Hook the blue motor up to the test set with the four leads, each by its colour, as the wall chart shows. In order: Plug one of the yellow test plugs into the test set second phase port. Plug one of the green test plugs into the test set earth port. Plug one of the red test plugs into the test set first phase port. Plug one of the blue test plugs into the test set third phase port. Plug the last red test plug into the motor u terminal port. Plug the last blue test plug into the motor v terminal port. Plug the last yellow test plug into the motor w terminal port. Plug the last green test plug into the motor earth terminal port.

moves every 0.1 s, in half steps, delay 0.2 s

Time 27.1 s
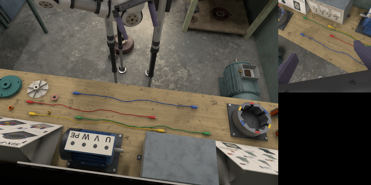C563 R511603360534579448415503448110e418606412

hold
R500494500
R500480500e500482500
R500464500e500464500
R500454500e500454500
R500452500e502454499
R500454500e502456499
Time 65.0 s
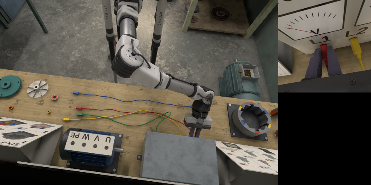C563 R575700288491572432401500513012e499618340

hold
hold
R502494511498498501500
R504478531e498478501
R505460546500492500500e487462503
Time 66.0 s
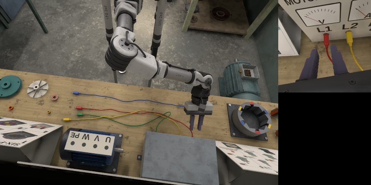C563 R576687300504571430400500494025e492607342

R496478514502460499500e445468516
R497480518502462499500
R497484521500462500500
R497486524500462500500
R497488527500460500500
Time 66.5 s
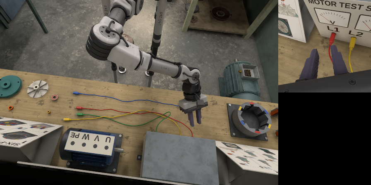C563 R575682304528572437409500459025e478599346

R498492531502460499500
R498496534502462499500e454502517
R498498537500462500500e454504517
R497500540500462500500
R496502544500462500500
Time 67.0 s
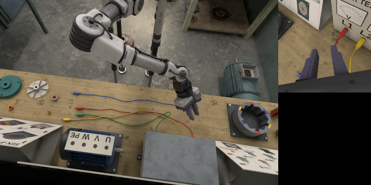C563 R575680313549572451430500429025e465597351

R495506546500462500500e473490515
R498510549502460499500e476496513
R497512551502460499500e486490512
R498514555500462500500e504470510
R499522554500462500500e522460504
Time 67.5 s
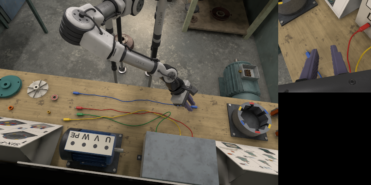C563 R574682326564572473460500408025e460593355

R504536547500464500500e543466494
R508546533500470500500e551482485
R510550518501478502500
R509538508501488502500
R504518502500496500500
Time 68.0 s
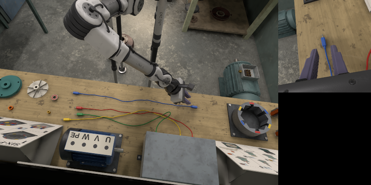C563 R575692336569572492489500401025e469588353

hold
R500500500500500500500
hold
R510506499
R526518496
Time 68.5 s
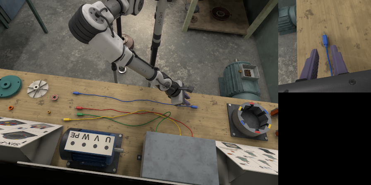C563 R576694337569572494491500400025e470589352

R539530496500502500500
R546536497
R540536497500502500500
R530532498
R523530499
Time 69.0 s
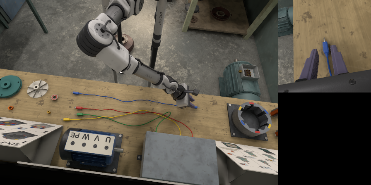C563 R586703336569573493490500401025e475602346

R517528498
R511520498
R504510499
R500502500
hold
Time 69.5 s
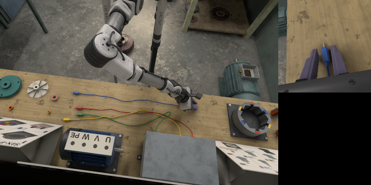C563 R589708335569572493490500401025e478610344

hold
R500504500
R498510501500502500500
R498512501
R498510501
R500506500
